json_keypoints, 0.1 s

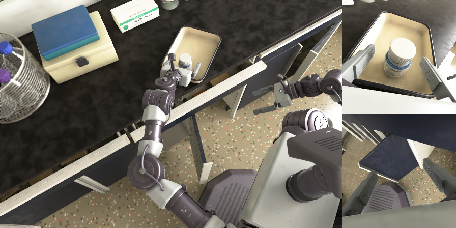R 225 -395 334, 72 41 -56, 33 -91 -26, 104. L 551 -335 499, 13 -88 -45, -99 -15 0, 104. Camera 242 215 1340, 26 -34 -90, -87 -49 -7
{"right": {"points": [138.8, -444.3, 400.4, 205.1, -338.1, 349.6, 245.4, -451.0, 317.7]}, "left": {"points": [535.2, -229.5, 552.9, 490.2, -344.8, 499.0, 612.5, -326.0, 498.6]}}

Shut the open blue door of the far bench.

{"right": {"points": [138.7, -444.0, 400.5, 205.0, -337.9, 349.6, 245.3, -450.8, 317.9]}, "left": {"points": [530.8, -202.4, 581.7, 485.6, -317.7, 527.8, 607.9, -299.1, 527.4]}}
